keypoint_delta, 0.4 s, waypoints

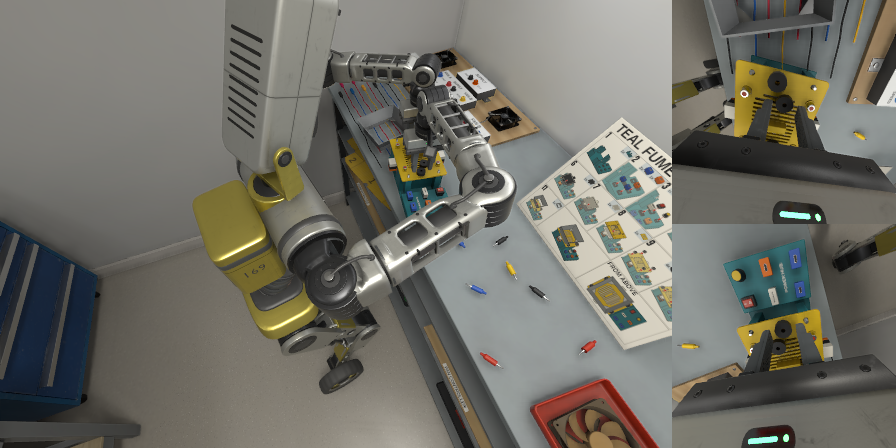R 173 670 622, 0 100 0, -99 0 -10, 33. L 177 670 745, 0 100 0, 99 0 12, 33. Base. Camera 1640, -9 83 55, 99 10 0

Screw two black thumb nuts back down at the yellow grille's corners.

R501516501502499500502500499 L501515500500500501499500502 B500500500
